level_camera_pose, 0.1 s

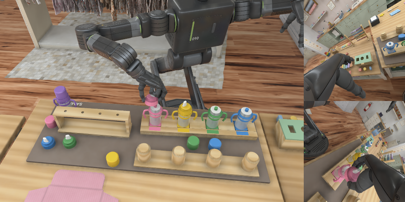R -7 669 677, -3 98 -20, 98 7 20, 46, tips 15 17 124, 24 77 125, 6 78 125, -10 43 56, -22 42 51. L 569 504 863, 0 100 0, -30 0 95, 96, tips 15 12 123, 21 -106 124, 4 -106 125, -13 -107 122, -28 -104 102. Base. Camera 855, 0 71 70, 100 1 0
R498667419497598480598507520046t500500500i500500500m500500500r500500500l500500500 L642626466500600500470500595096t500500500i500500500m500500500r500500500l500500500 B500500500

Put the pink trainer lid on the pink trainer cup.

R503671421499598479596507526031t503531492i498484497m500484496r499499500l501499501
